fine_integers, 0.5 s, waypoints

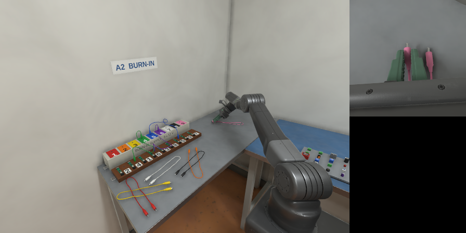R 736 -439 838, 56 44 -71, 63 -77 2, 10. Base. Camera 4 563 1406, 72 -57 -39, -64 -76 -7
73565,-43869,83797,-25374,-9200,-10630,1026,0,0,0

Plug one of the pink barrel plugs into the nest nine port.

73721,-37468,87797,-23923,-16633,-11864,0,1,5,0
